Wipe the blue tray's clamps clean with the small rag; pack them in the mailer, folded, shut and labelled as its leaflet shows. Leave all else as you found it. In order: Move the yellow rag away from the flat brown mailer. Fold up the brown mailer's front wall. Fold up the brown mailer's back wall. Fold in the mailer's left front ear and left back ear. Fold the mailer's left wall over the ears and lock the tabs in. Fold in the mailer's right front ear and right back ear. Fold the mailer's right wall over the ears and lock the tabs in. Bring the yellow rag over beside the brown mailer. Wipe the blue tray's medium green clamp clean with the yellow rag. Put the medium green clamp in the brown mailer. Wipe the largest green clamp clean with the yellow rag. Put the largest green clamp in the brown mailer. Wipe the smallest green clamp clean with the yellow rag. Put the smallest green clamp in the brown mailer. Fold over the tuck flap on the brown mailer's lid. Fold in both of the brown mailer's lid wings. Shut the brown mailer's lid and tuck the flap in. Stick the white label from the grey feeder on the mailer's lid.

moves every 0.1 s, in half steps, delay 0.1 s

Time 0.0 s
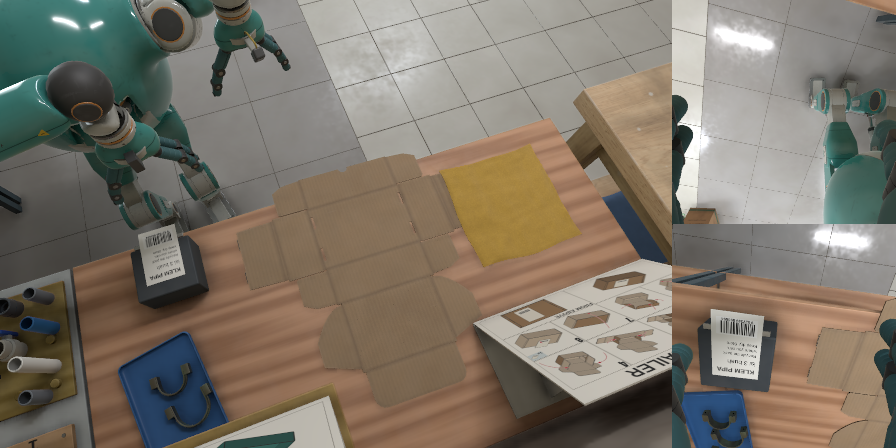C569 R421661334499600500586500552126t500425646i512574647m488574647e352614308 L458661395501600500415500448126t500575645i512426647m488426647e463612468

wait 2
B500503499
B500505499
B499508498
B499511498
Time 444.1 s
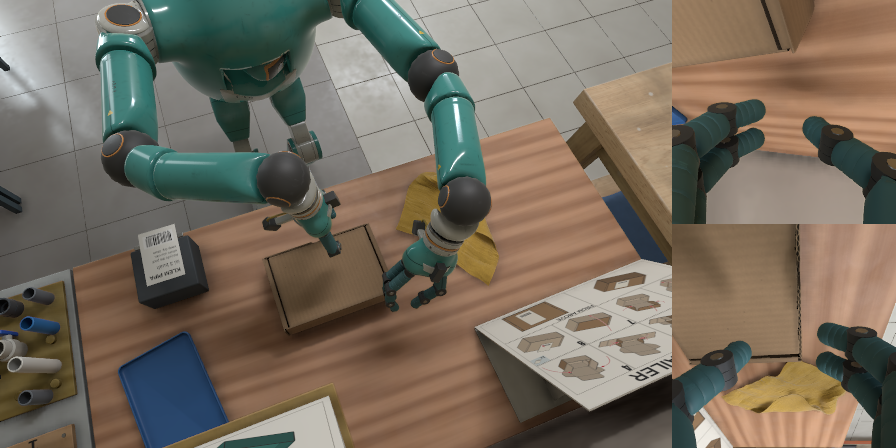C569 R499676317526596505468504595046t500468646i512531646m488531646e417645336 L535679286476586454597525496026t500522646i512479646m488479647e546649385

L500484518497534484500
L500486518497532484500
L499486516497532484500
L499486516498532483500
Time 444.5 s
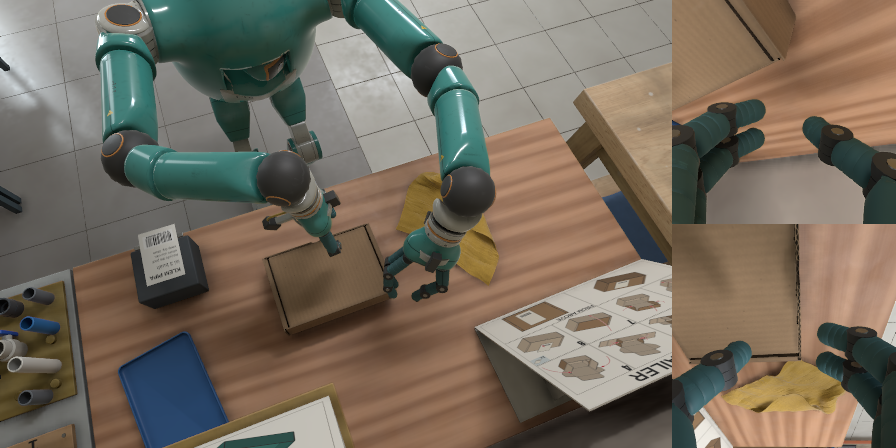C569 R499676317526596505467504595046t500468646i512531646m488531646e417645336 L534675290476587457595512471026t500522646i512479646m488479647e548647386

L500484518497532484500
L500484518497532484500
L499486516497532486500
L499486516497530486500
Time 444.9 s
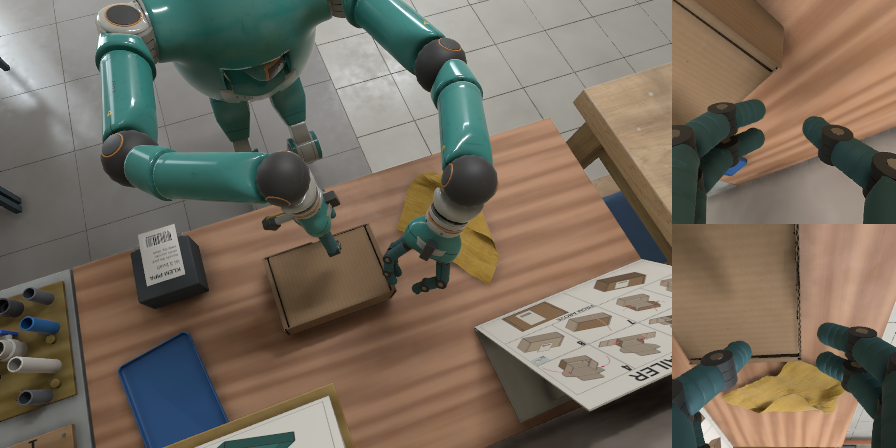C569 R499676317526596505468504595046t500468646i512531646m488531646e417645335 L534672294477589461586499449026t500522646i512479646m488479647e549645387

L500488513498526487500
L500494509500516491500
hold
L499500498500500500500
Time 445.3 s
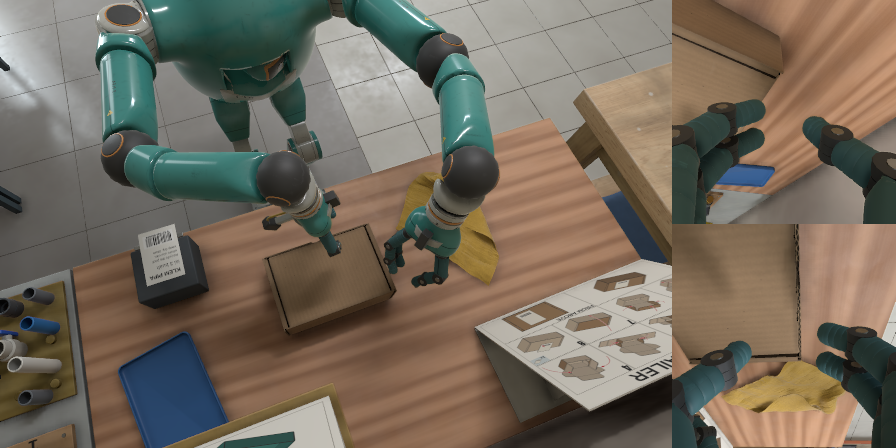C569 R499676317526596505468504595046t500468646i512531646m488531646e417645335 L534670297479591464574491434026t500522646i512479646m488479647e549643388

hold
hold
hold
B499504494
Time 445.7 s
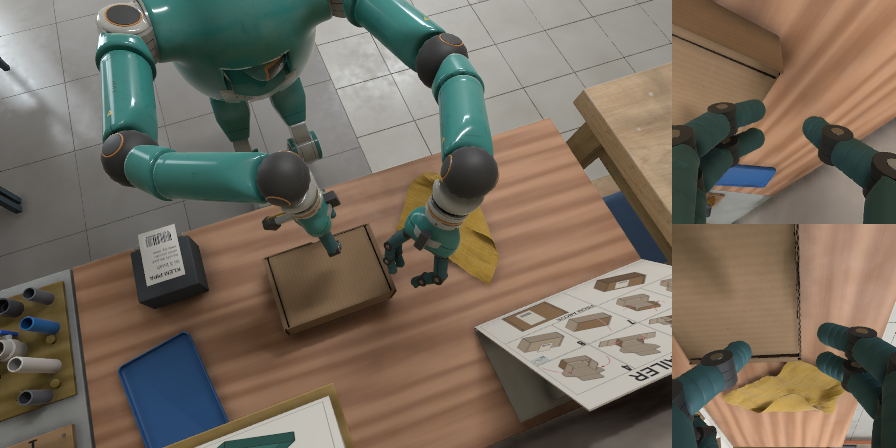C569 R499676317526596505468504595046t500468646i512531646m488531646e417645335 L534670297479591464574491434026t500522646i512479646m488479647e549643388

B498512484
B496520473
B495526465
B494530459
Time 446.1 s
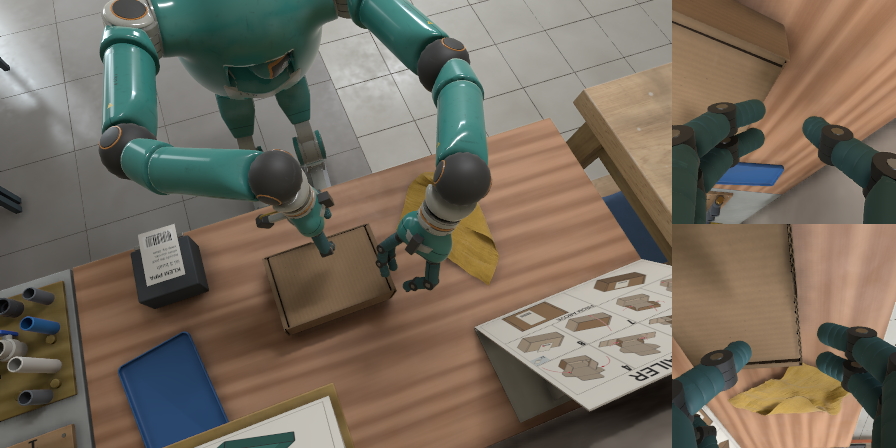C569 R496676317526596504473504596046t500468646i512531646m488531646e416645339 L530670294477591465570491429026t500522646i512479646m488479647e550643385

B494531457
B495530458
B495526463
B496520472
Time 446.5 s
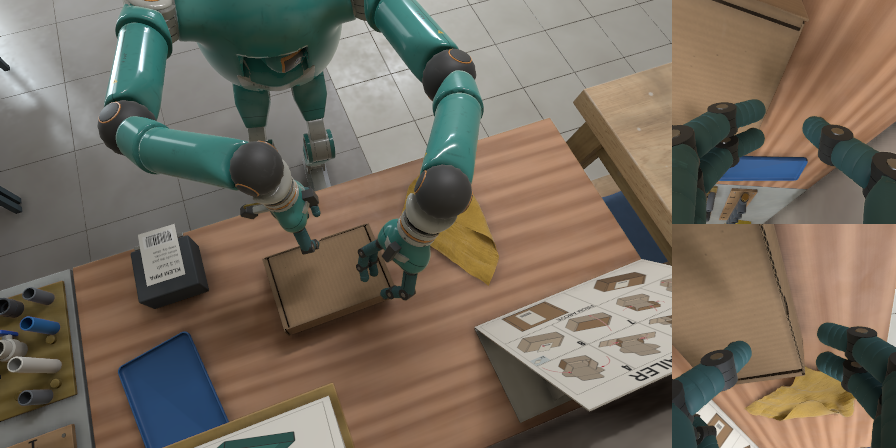C569 R489676318527596500486504599046t500468646i512531646m488531646e413645350 L520670291472591469561491421026t500522646i512479646m488479647e551643379

B497513482
B499505492
hold
hold
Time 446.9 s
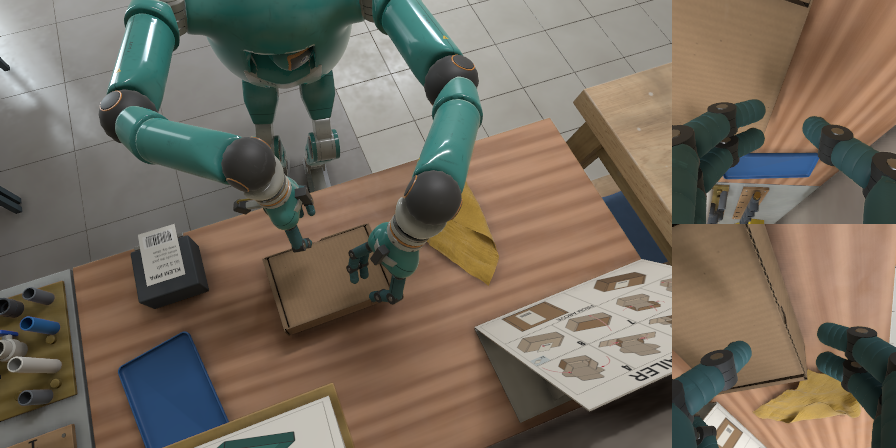C569 R487676318527596499490504599046t500468646i512531646m488531646e412645355 L517670290471591470557491418026t500522646i512479646m488479647e552643375

hold
hold
hold
L500500500
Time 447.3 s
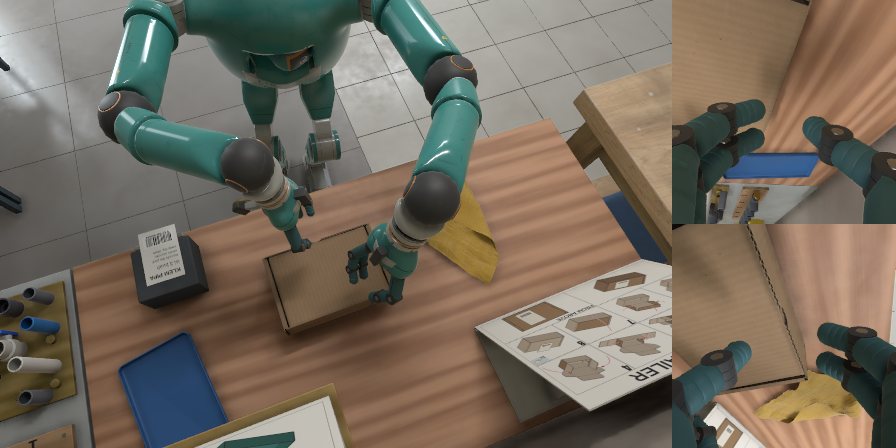C569 R487676318527596499490504599046t500468646i512531646m488531646e412645355 L516670290471591470557491418026t500522646i512479646m488479647e552643375

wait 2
R480502505495498498500t500506500i500496500m500495500 L504498507497506499500
R456504510488496497500 L505496515496514495500
R427504515482494495500t500506500i500496500m500495500 L507494523492520493500
R409506520478492495500t500504500i500496500m500496500 L508492530490526489500
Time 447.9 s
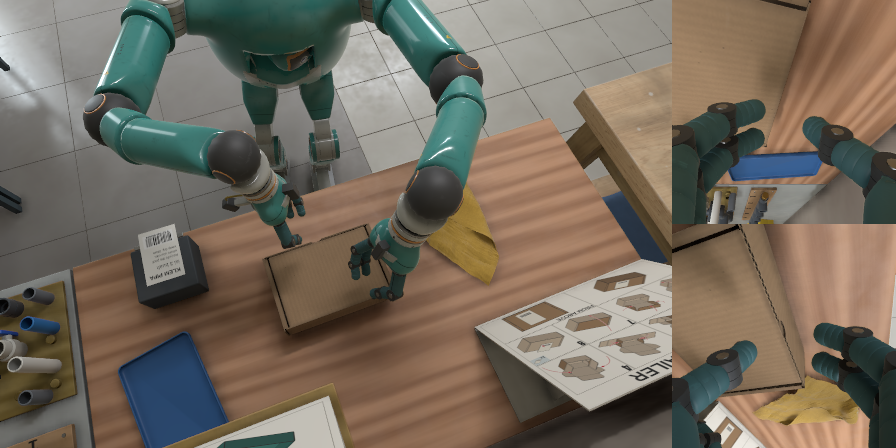C569 R481677320528596493488510599037t500473646i512528646m488527646e405646355 L517669292471591469551488415026t500522646i512479646m488479647e554643376

R398508523475492494500i500496500m500497500 L511490532490530489500
R394510525474492493500t500505499m500497500 L512490534488532490500
R392510524472490493500t500500499m500499500 L513490536488532490500
R392510524473490495500t500499500 L513490536488532488500
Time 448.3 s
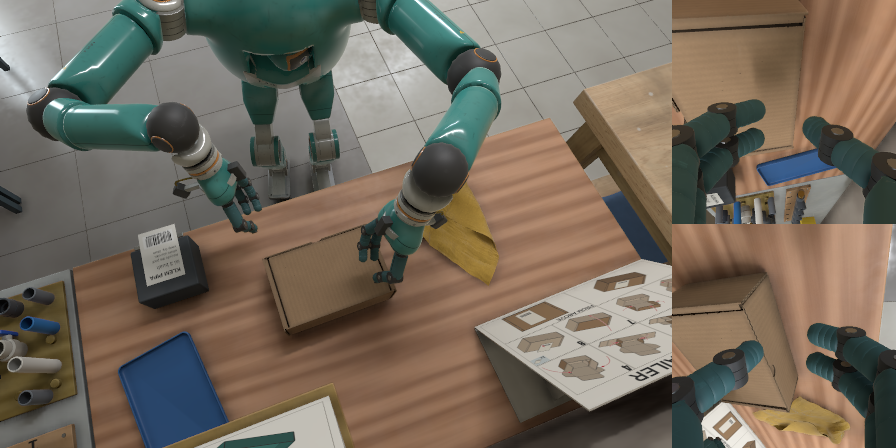C569 R458678324534591476484530594029t500478645i512524646m488523646e377651360 L520667300471590468529476407026t500522646i512479646m488479647e563644381

R392508524472490493500 L510490535488532488500
R392508524472492493500 L510490535490532489500
R393510523475492494500 L512490534490532489500
R395510522475492494500 L512490534490532489500
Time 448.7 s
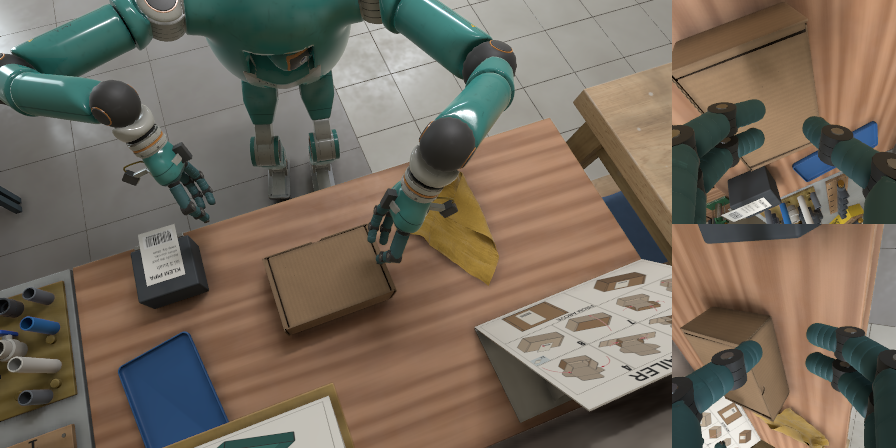C569 R434680330540583460480550584030t500476646i512524646m488523646e349651380 L522665307472590467504466406026t500522646i512479646m488479647e571644386

R400508522475492494500 L511492532490530489500
R404506522475490494500 L511492532488528490500
R409508520475492494500e493392646 L512492530489526492500
R411510514476494496500e505428615 L511492528491526491500
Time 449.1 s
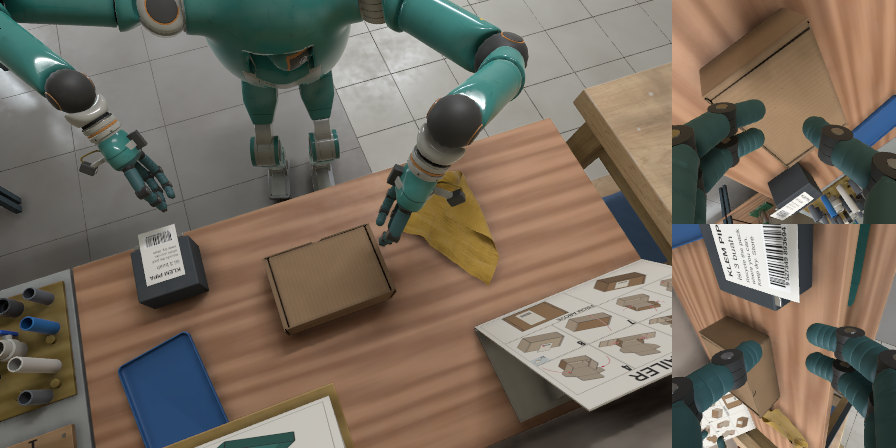C569 R413682335546573449476566571030t500476646i512524646m488523646e334634413 L525663315471589465480459411026t500522646i512479646m488479647e577644391

R437524499482496495500e505472556 L507494519495520494500
R478548477
R503558470
R509550473
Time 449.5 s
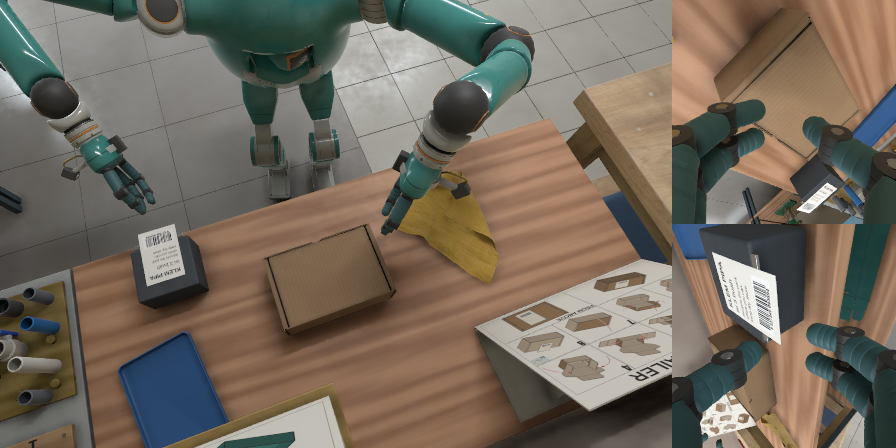C569 R404690333549566443477573564030t500476646i512524646m488523646e334625426 L526662318471589465469456416026t500522646i512479646m488479647e580644394

R506528486
R504510494
R502502499
R500500500
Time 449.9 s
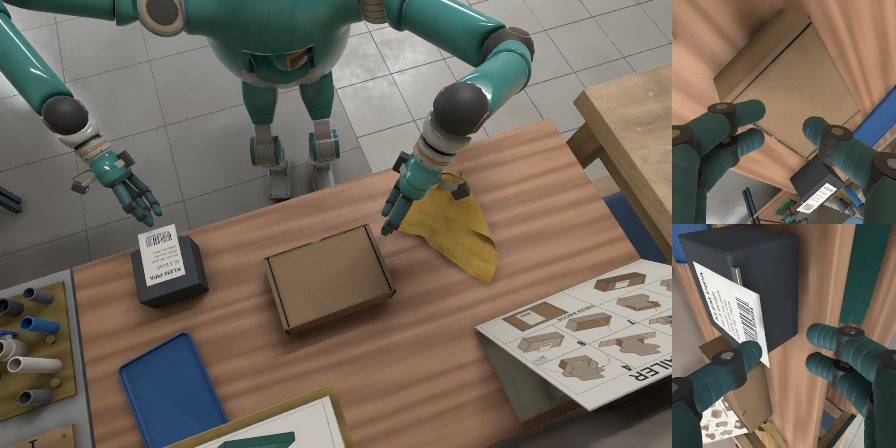C569 R405695331549566443477573564030t500476646i512524646m488523646e334630419 L526662318471589465469457416026t500522646i512479646m488479647e580644394

Rt500501500
R502500495m500499500
R507500483t500507498i500495499m500495499
R511500477t500502500i500497500m500497500
R512500474501502502500t500505498i500496499m500496499
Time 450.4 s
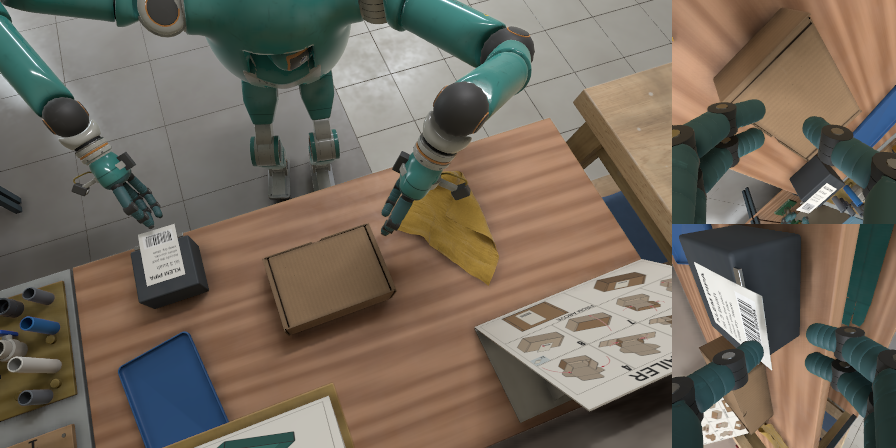C569 R405695329549566443476573564027t500478645i512523646m488522646e333631418 L526662318471589465469457415026t500522646i512479646m488479647e580644394

R513500476t500512496i500492498m500491498
R511500477t500502500i500499500m500499500 L501500502
R507500483t500495502i500502501m500503501
hold
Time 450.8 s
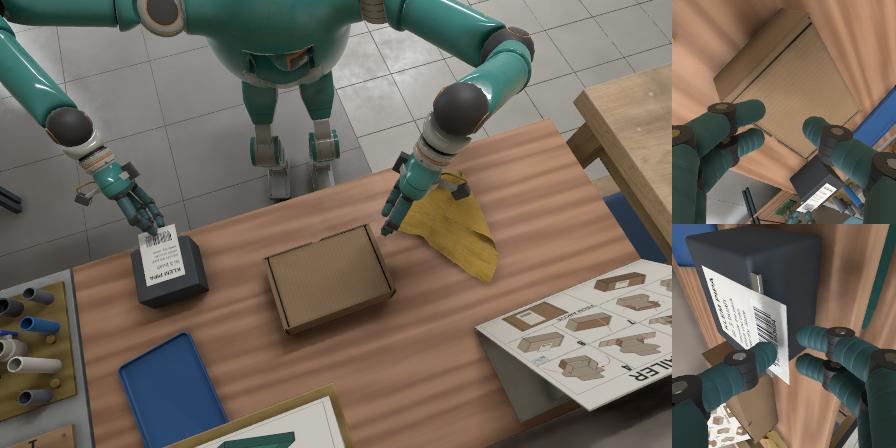C569 R408695324548566443476573564012t500487643i512516645m488515645e333636412 L526662318471589465469457415026t500522646i512479646m488479647e580644394

Ri500502501
hold
hold
Rt500504500i500496500m500496500
hold
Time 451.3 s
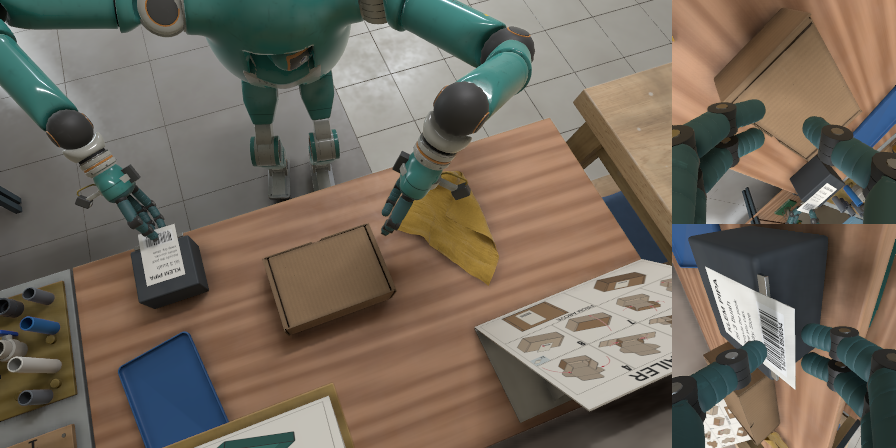C569 R408695323548566443476573564023t500479645i512520646m488520646e333637411 L526662318471589465469457415026t500522646i512479646m488479647e580644394

Rt500504500i500495500m500496500
Rt500504500i500496500m500496500
Rt500504500i500496500m500496500
Rt500504500i500495500m500496500
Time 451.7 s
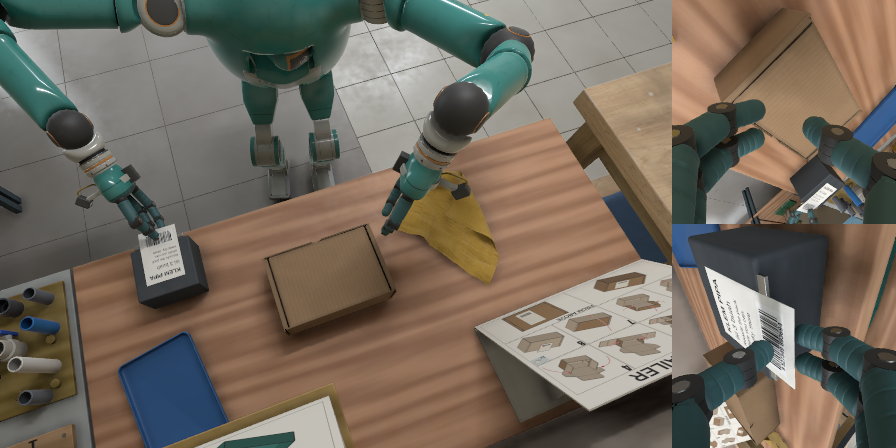C569 R408695323548566443476573564013t500485645i512515646m488515646e333637411 L526662318471589465469457415026t500522646i512479646m488479647e580644394

Rt500504500i500495500m500496500
Rt500504500i500495500m500496500
Rt500504500i500495500m500496500
Rt500499500i500495500m500495500
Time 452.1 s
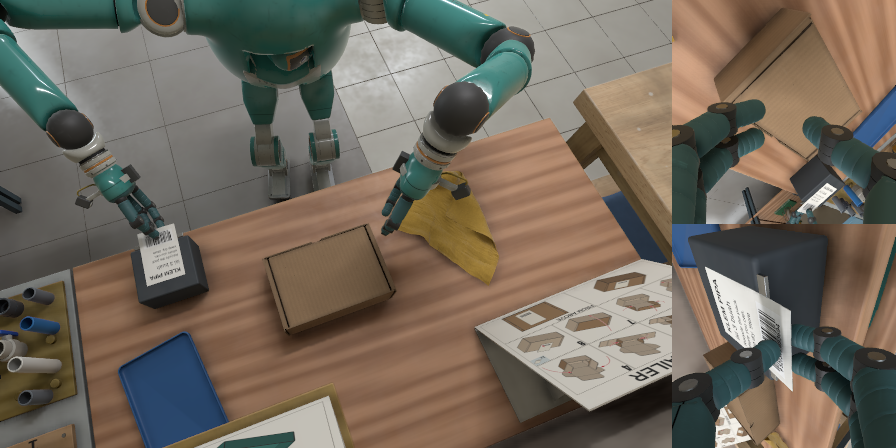C569 R408695323548566443476573564004t500489645i512509647m488511647e333637411 L526662318471589465469457415026t500522646i512479646m488479647e580644394

Ri500496500m500494500
hold
Rt500505499i500498499m500498499
Rt500510496i500495497m500496497
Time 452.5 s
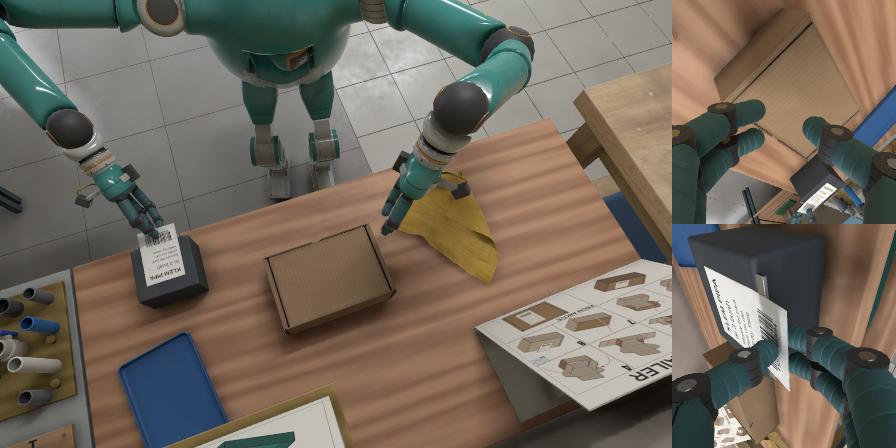C569 R408695323548566443476573564002t500487646i512505647m488508647e333637411 L526662318471589465469457416026t500522646i512479646m488479647e580644394

Rt500514494i500492496m500492496
Ri500492496m500491496
hold
hold
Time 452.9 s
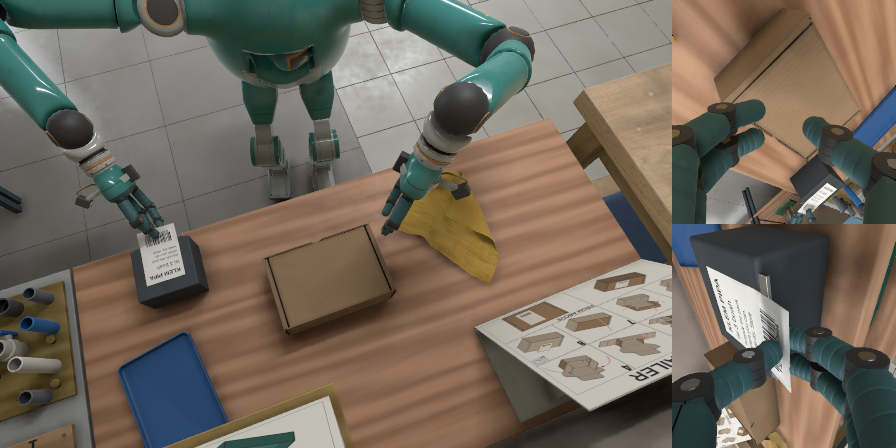C569 R408695323548566442476573564000t500491645i512504646m488508646e333637411 L526662318471589465469457415026t500522646i512479646m488479647e580644394

R500490500500500500500
R501476497
R501466497m500493497
R501458497
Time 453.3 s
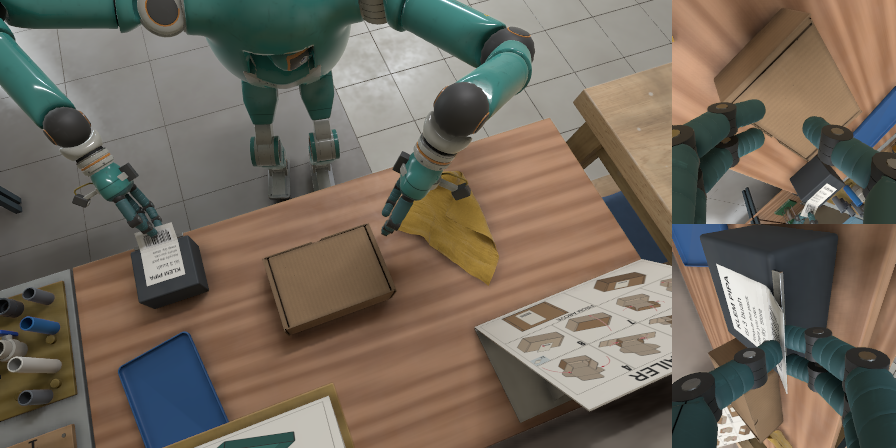C569 R409692322548566442476573564000t500491645i512504646m488506645e333637411 L526662318471589465469457415026t500522646i512479646m488479647e580644394

R501446497499500498500
R502434495
R504430494
R504432494
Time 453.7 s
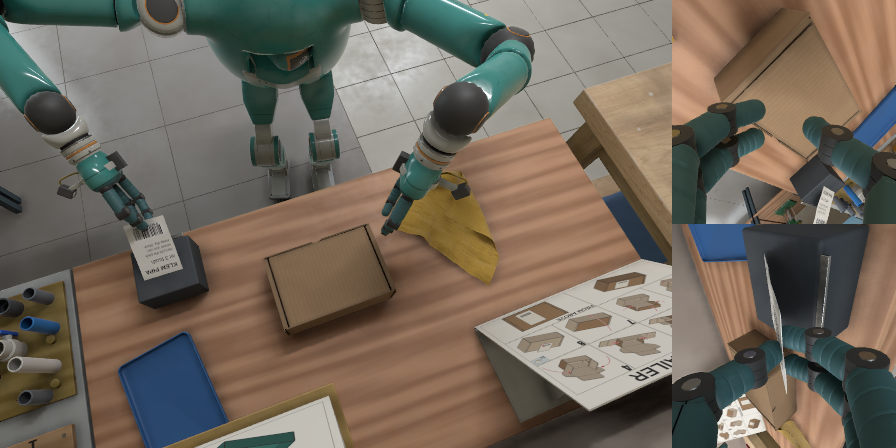C569 R409679321548565442477574564000t500492644i512504645m488505645e333635413 L526662318471589465469457415026t500522646i512479646m488479647e580644394

R503444496
R501458497i500492496m500495498
R501476497
hold
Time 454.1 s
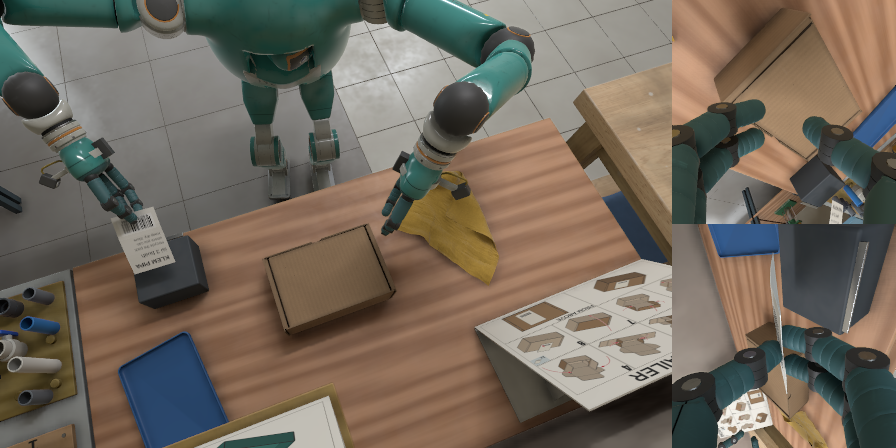C569 R409668320548565442477574564000t500492644i512503645m488506645e334635412 L526662318471589465469457415026t500522646i512479646m488479647e580644394

hold
hold
R521500497 L497498495t500495500i500504500m500506500
R547498492 L495496489
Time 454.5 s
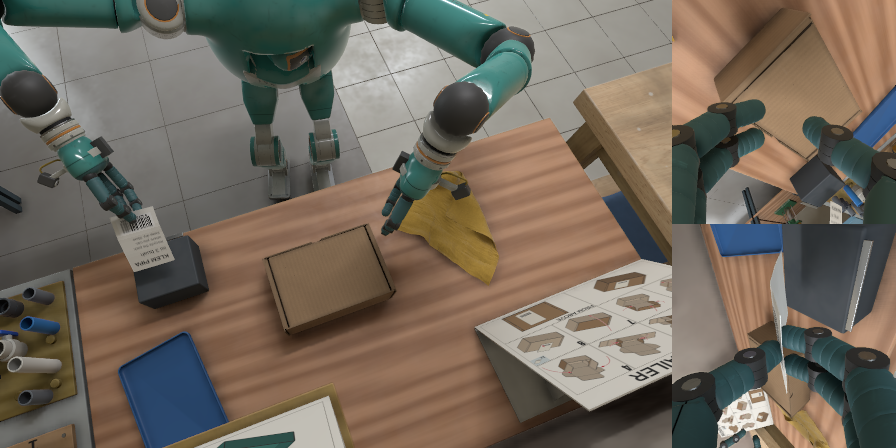C569 R410668320548566442477573564000t500492644i512503645m488506645e334635412 L526662318471589465469457415026t500522646i512479646m488479647e580644394

R573498486502498499500 L492494484t500495500i500504500m500506500
R590498483e537556402 L489492483t500497500i500504500
R600496482e552550397 L489492481t500495498i500503499m500504498
R605496482500498500500e564536402 L489492481499500498500t500499500i500502500m500501500
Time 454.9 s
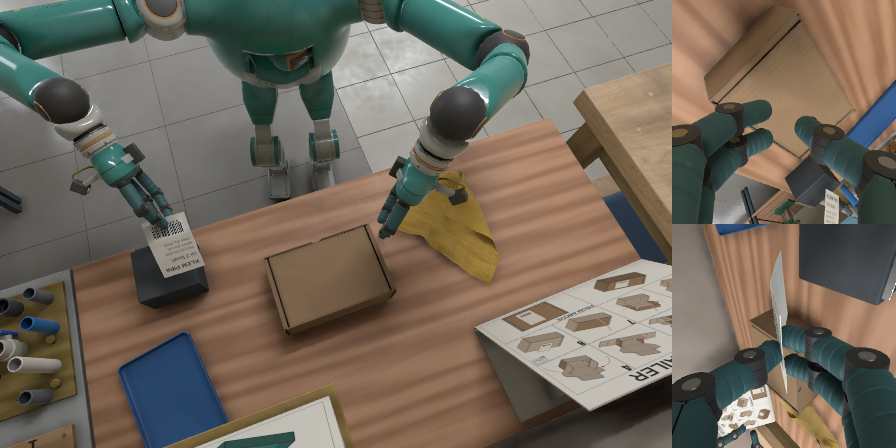C569 R427667317549566443477573564000t500492644i512503645m488506645e338645396 L524661314470589465469457415014t500516645i512484646m488485647e577644391

R605496482502498499500e573528409 L488490479t500496499i500502500m500504499
R603496483 L488490479t500492497i500505498m500507498
R603496483502498499500 L489490478t500501500i500501500m500499500
R603496483 L490492480t500504502i500499501
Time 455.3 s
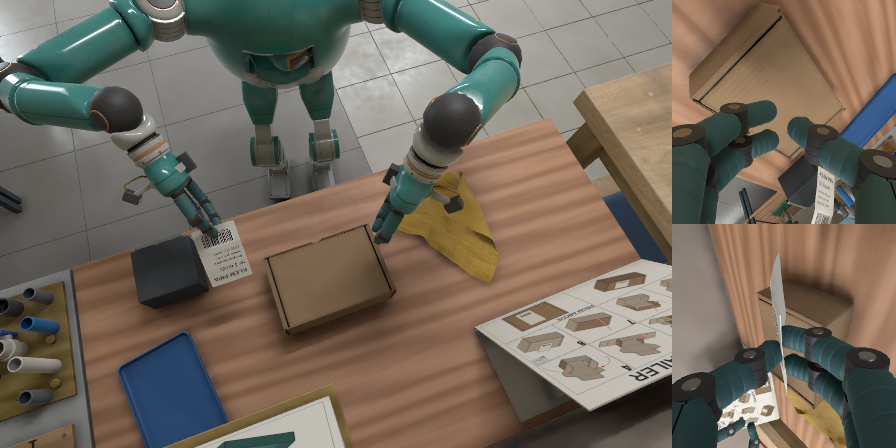C569 R452666312550566445476572565000t500492644i512503645m488506645e358653371 L521658309471589465468457415004t500510643i512488645m488490645e571642387

R603496483 L489492481t500505502
R603496483499498498500 L488492479m500498501
R603496483501498497500 L488490479
R600498482e589494468 L486492480
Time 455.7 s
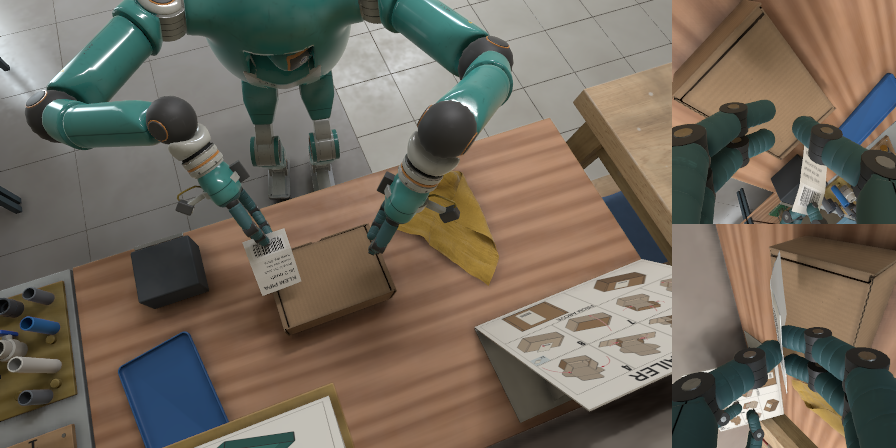C569 R472665309552566446476572565000t500492644i512503645m488506645e374654362 L519657305471589465468457416012t500515645i512486647m488486646e567641384

R590504485 L486498480
R572514487500498500500 L483506479
R539528494 L478518482
R513536498 L474530484500502500500
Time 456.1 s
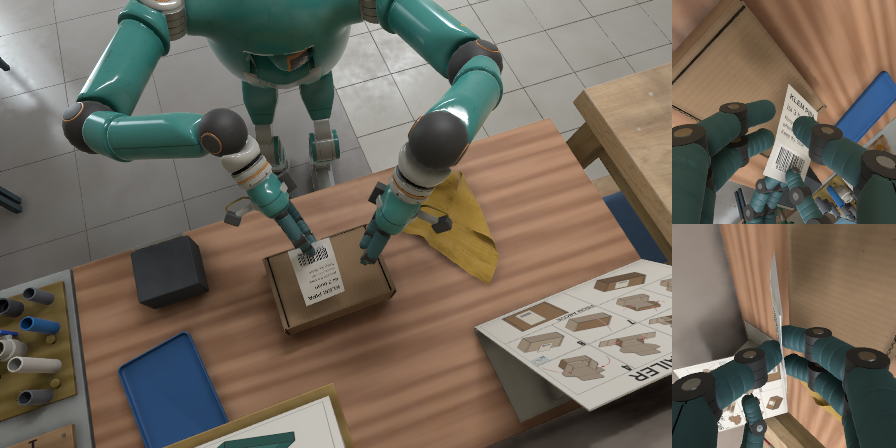C569 R490667305552567447475572565000t500492644i512503645m488506645e392653356 L516657301471589465468457416012t500515645i512486647m488486647e562640381

R500540500 L473534486
R498538501502500499500 L473532486
R499528503507500501500 L473532486
R498520505511500504500 L475532485
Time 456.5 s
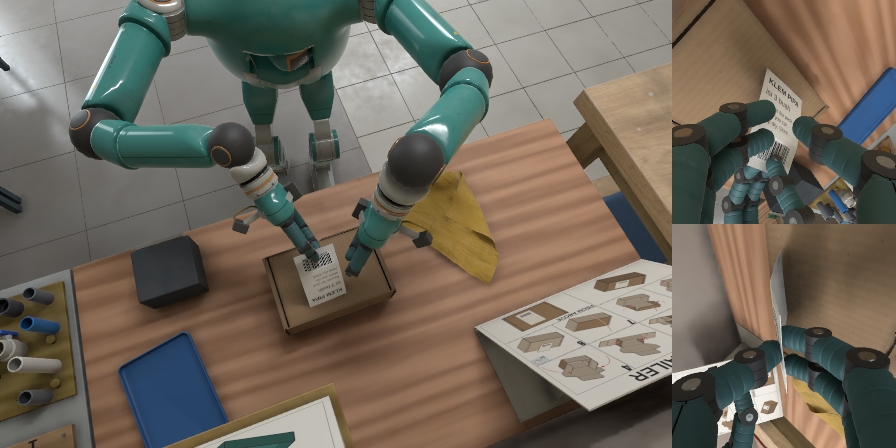C569 R491676306552567447475571566000t500492644i512503645m488506645e392658356 L510664298471589466468457416012t500515645i512486647m488486647e559643379

R497516508512500505500 L475532485
R496516506512500505500 L476532487
R498516505513500505500 L476532487
R498516505512500505500 L476530487
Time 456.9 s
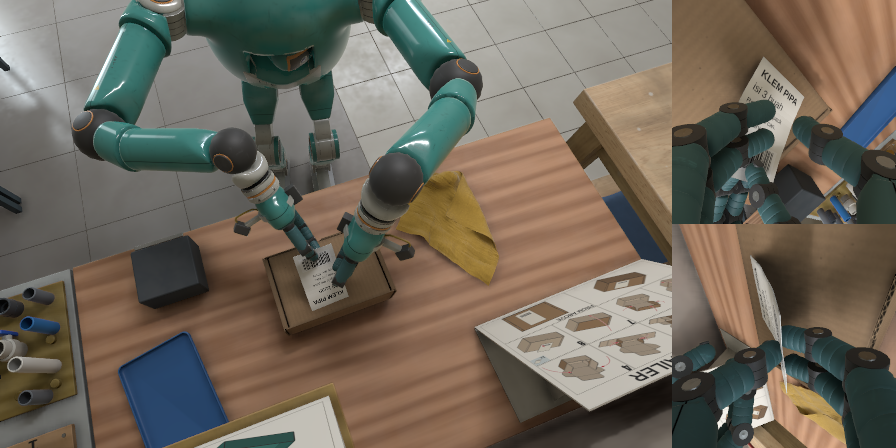C569 R490680307550573454473564572000t500492644i512503645m488506645e393658355 L504671295471589466468457416012t500515645i512486647m488486647e555646376

R497514504508500503500 L479526488
R497514504507500501500 L482522491
R499514503505500502500 L485520492
R501512502504500503500 L485520492
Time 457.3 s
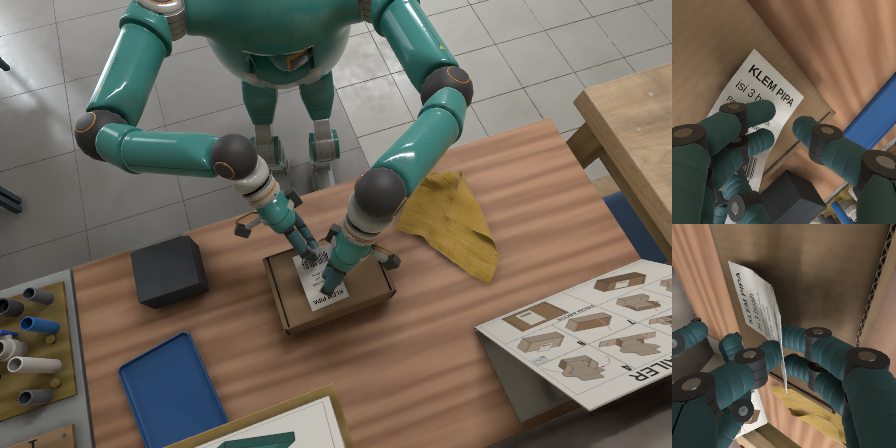C569 R490683308548577459472558576000t500492644i512503645m488506645e394659355 L500677292471589466468457416012t500515645i512486647m488486647e552649375

R499512503504500503500 L485520492
R499512503505500502500 L485518492
R499512503 L485518492
R498512501503500501500 L488516493
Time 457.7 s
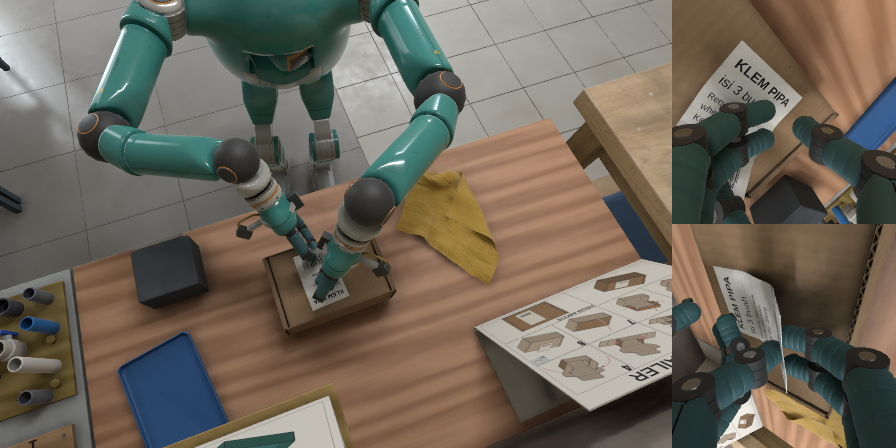C569 R490686309547579461471555578000t500492644i512503645m488506645e395660355 L496681290471589466468457416012t500515645i512486647m488486647e548651373

R500506500503500501500 L493510495
R500502500
hold
hold
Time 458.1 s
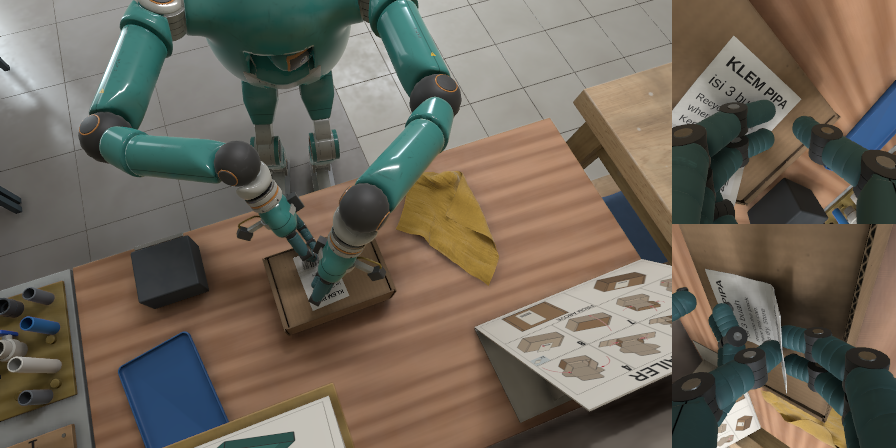C569 R489687309547580462471554579000t500492644i512503645m488506645e395660355 L495683290471589466468457416012t500515645i512486647m488486647e547651373

hold
L500504500
L500508500
L501512502
L501512502
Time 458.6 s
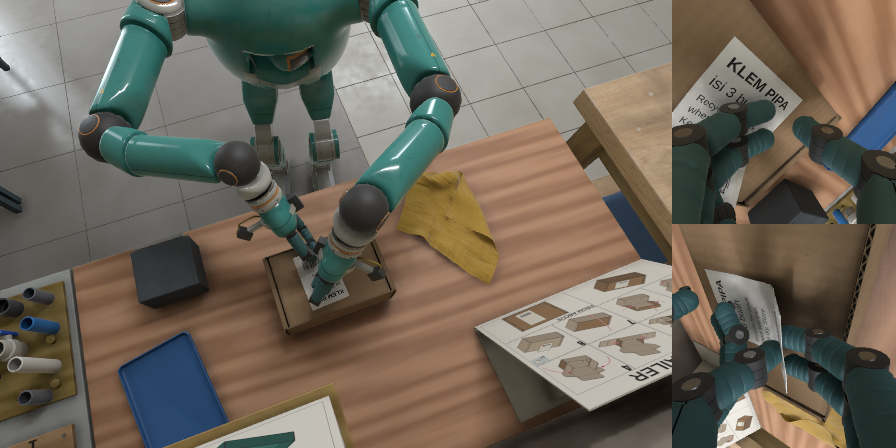C569 R489687309547580462471554579000t500492644i512503645m488506645e395660355 L495683290471589466468457416012t500515645i512486647m488486647e547652373

L500510500
L500510500
L500512500
L500512500
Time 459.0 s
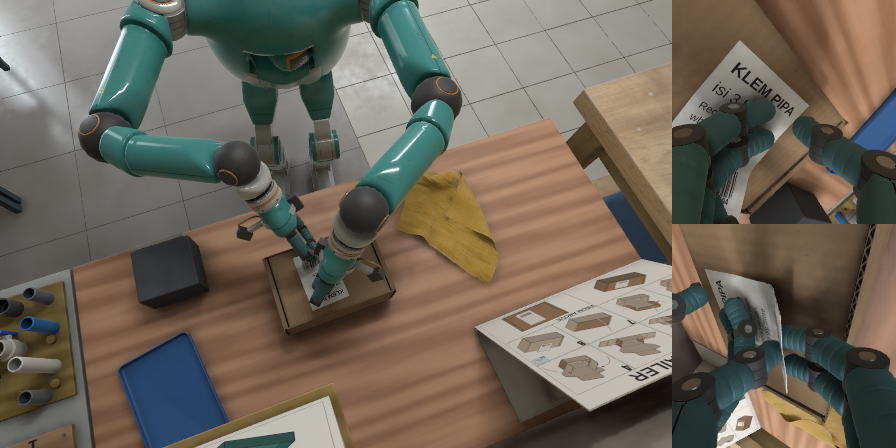C569 R489687309547580462471554579000t500492644i512503645m488506645e395660355 L495686290471589466468457416012t500515645i512486646m488486647e548653373

Rt500511495m500496499 L500512500
L499514498
L499500498i500496502
Li500495503
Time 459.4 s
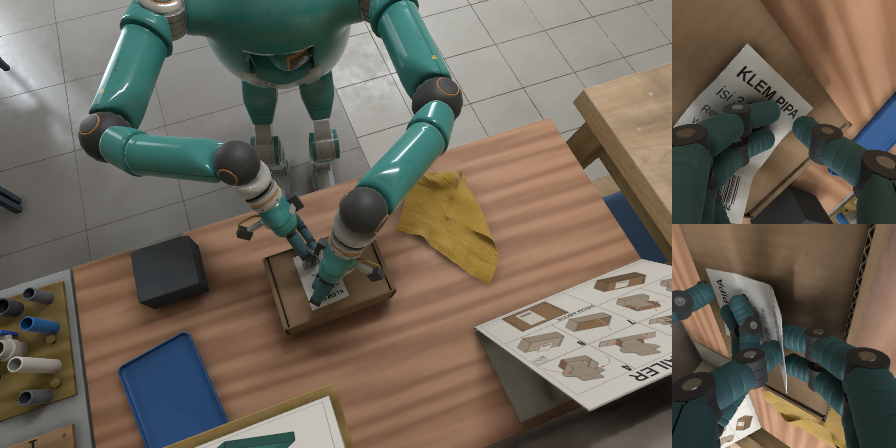C569 R489687309547580462471554579000t500492644i512504645m488506646e395660355 L495687290471589465468457416010t500515645i512490645m488486647e548654373

Li500495502
Li500495502
hold
L500502500i500494502
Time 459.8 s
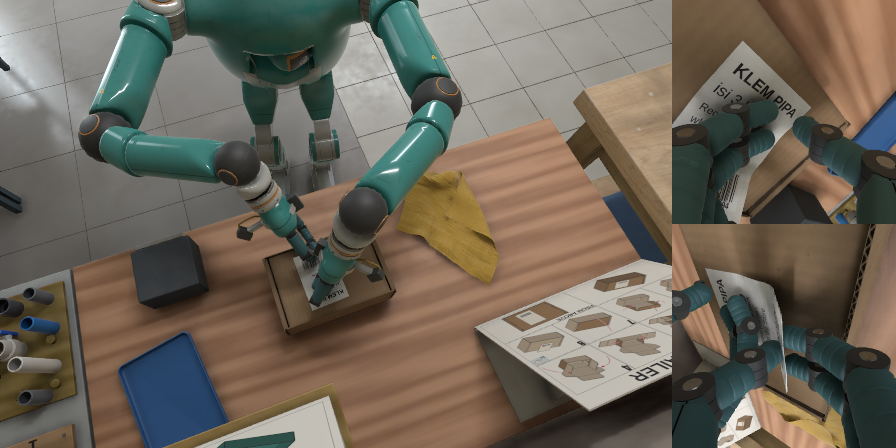C569 R489687309547580462471554579000t500492644i512504645m488506646e395660355 L495686290471589465468457416011t500515645i512488646m488486647e548654373

R499500498t500506497i500495498m500497499
R500498496t500501500i500499500m500499500 L500504500
R502496495t500499500i500501500m500501500 L500506500i500493502
R504494494t500497500i500502500m500503500 L502508499
